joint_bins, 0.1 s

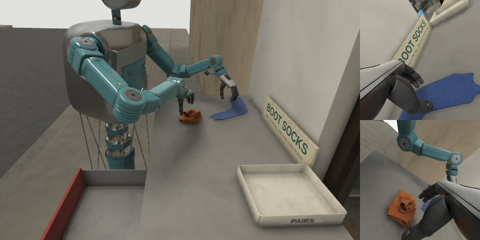R joints 71 28 -87 111 64 -39 2, 382 66 909, 3 24 -97, 14 96 24, 85, tips 15 -3 124, 21 96 125, 4 97 125. L joints 32 30 -7 96 41 -78 -9, 558 298 894, 3 -3 -100, -94 35 -4, 45, tips 15 -17 125, 21 -77 125, 4 -77 125. Torso joints 309. Base. Camera 688 -946 1401, -28 84 -47, 94 33 2

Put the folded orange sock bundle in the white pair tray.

125 119 127 120 123 128 130 225 128 128 128 128 128 128 128 128 128 134 128 128 113 126 135 124 120 128 128 128 128 128 128 128 128 128 128 128 128 128
